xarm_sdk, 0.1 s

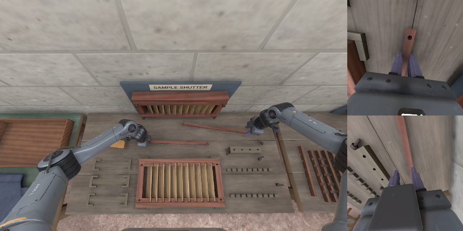R 446 -464 88, -2 3 -100, 98 -20 -3, 34. L 393 180 16, 1 0 -100, 100 -3 1, 19. Base. Head 0 69. Camera 216 0 942, 36 0 -93, 0 -100 0
right.set_servo_cartesian([446.4, -463.6, 87.8, -178.3, -1.6, 78.2])
right.set_gripper_position(306)
left.set_servo_cartesian([393.3, 180.5, 16.1, 179.6, -0.3, 88.5])
left.set_gripper_position(173)
base.move(0.0, 0.0, 0.0)
head.move(-0.1, 68.8)

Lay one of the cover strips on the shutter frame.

right.set_servo_cartesian([460.1, -479.3, 77.8, -180.0, -0.4, 81.7])
left.set_servo_cartesian([393.5, 180.6, 16.3, 179.6, -0.3, 88.5])
left.set_gripper_position(0)
base.move(0.1, 0.0, 0.0)
